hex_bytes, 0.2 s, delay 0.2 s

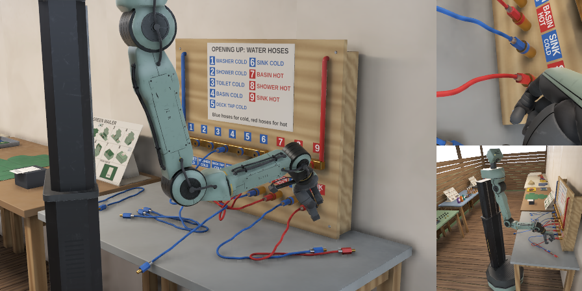R 300 568 1646, 44 90 -3, -1 4 100, 18, tips 22 30 128, 23 83 131, 8 52 89, -14 48 79. Base. Camera 683, 0 20 98, 100 1 0

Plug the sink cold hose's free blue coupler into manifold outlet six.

87F7DB8BE76B7BA74BD67800800800800800800800800800800800800800800800
